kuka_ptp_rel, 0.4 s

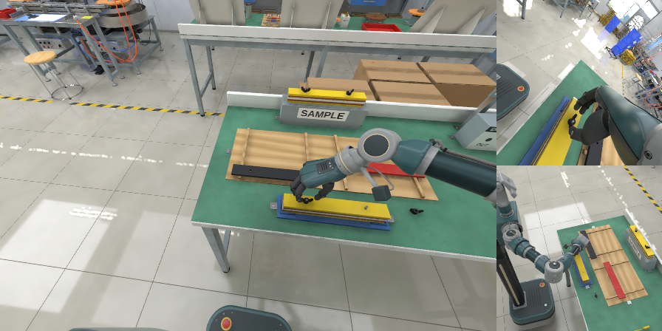R joints 87 59 -101 110 115 -53 -58, 439 -114 80, 1 0 -100, -11 99 0, 33, tips 15 22 124, 24 71 126, 7 70 126, -10 40 66, -22 39 60. Torso joints 665. Base. Camera 128 8 574, 62 10 -78, 16 -99 0

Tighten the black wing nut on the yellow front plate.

PTP_REL {A1 -0.24, A2 -6.30, A3 0.95, A4 -7.89, A5 6.49, A6 -13.69, A7 -20.89}
GRIP(25.6)
SET_thumb({thumb_x 0.2, thumb_y 4.4, thumb_z -0.6})
SET_index({index_x -0.3, index_y -2.5, index_z -0.8})
SET_middle({middle_x 0.0, middle_y -3.0, middle_z -0.7})
SET_ring({ring_x 0.1, ring_y 0.5, ring_z -1.0})
SET_little({little_x -0.1, little_y 0.3, little_z -1.4})
SET_torso({t1 -2.1})
